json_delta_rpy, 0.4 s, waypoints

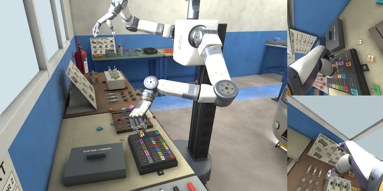R 596 -63 1261, 0 0 -100, 100 0 0, 96, tips 15 -12 123, 21 106 124, 4 106 125, -13 107 122, -28 104 102. L 463 459 883, -15 34 -93, -90 -44 -1, 6, tips 15 -32 124, 18 -60 125, 7 -45 63, -10 -42 56, -22 -41 51. Base. Camera 579 1132 1352, -17 -90 -39, -98 19 0

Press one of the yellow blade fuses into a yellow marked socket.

{"right": {"position": {"x": -0.2, "y": 0.0, "z": 0.1}, "rotation": {"roll": -0.1, "pitch": 0.0, "yaw": 0.0}, "thumb": {"thumb_x": -0.1, "thumb_y": 0.0, "thumb_z": 0.0}}, "left": {"position": {"x": -32.2, "y": 24.3, "z": 0.7}, "rotation": {"roll": -19.4, "pitch": -9.8, "yaw": -6.9}, "grip": 0.00, "thumb": {"thumb_x": 5.0, "thumb_y": -21.0, "thumb_z": -7.0}, "index": {"index_x": 1.4, "index_y": 20.2, "index_z": -8.3}, "middle": {"middle_x": 0.0, "middle_y": -0.1, "middle_z": 0.0}, "ring": {"ring_x": -1.0, "ring_y": -1.0, "ring_z": -1.0}, "little": {"little_x": 0.3, "little_y": 0.0, "little_z": -0.1}}, "base": {"forward": 0.0, "left": 0.1, "turn_left": 0.0}}
